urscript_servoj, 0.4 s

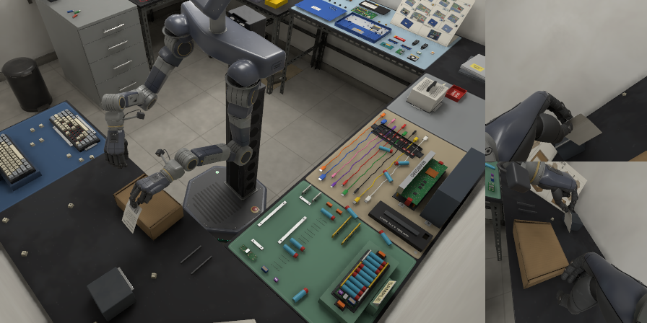R joints 8 43 -37 89 38 -87 -7, 514 6 941, -6 1 -100, 67 74 -3, 23, tips 15 29 124, 21 66 125, 4 68 125, -13 67 122, -27 69 109. L joints 26 10 -21 107 2 -36 2, 592 246 979, 67 5 -74, -74 -6 -67, 0, tips 15 -43 124, 23 -53 125, 7 -54 124, -10 -43 56, -22 -41 51. Torso joints 589. Base. Camera 815 1048 2075, -44 -49 -75, -77 64 3
servoj([0.1383, 0.7523, -0.6506, 1.5455, 0.6552, -1.5230, -0.1242]) # right
rq_move(193) # right
set_thumb([0.015, 0.029, 0.124]) # right
set_index([0.021, 0.066, 0.125]) # right
set_middle([0.004, 0.068, 0.125]) # right
set_ring([-0.013, 0.067, 0.122]) # right
set_little([-0.027, 0.069, 0.109]) # right
servoj([0.4464, 0.1662, -0.3658, 1.8633, 0.0353, -0.6370, 0.0282]) # left
rq_move(255) # left
set_thumb([0.015, -0.043, 0.124]) # left
set_index([0.023, -0.053, 0.125]) # left
set_middle([0.007, -0.054, 0.124]) # left
set_ring([-0.010, -0.043, 0.056]) # left
set_little([-0.022, -0.041, 0.051]) # left
set_torso([0.589])
set_base([0.000, 0.000, 0.0000])

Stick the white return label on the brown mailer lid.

servoj([0.0489, 0.8676, -0.6308, 1.2733, 0.8561, -1.4310, -0.4317]) # right
rq_move(231) # right
set_thumb([0.016, 0.042, 0.120]) # right
set_index([0.021, 0.058, 0.123]) # right
set_middle([0.004, 0.063, 0.124]) # right
set_ring([-0.013, 0.066, 0.122]) # right
set_little([-0.027, 0.068, 0.109]) # right
servoj([0.2367, -0.0053, -0.4482, 1.9999, -0.5095, -0.6902, 0.4687]) # left
set_thumb([0.017, -0.052, 0.121]) # left
set_index([0.022, -0.047, 0.123]) # left
set_middle([0.006, -0.050, 0.122]) # left
set_ring([-0.010, -0.042, 0.056]) # left
set_base([0.000, 0.000, -0.0003])
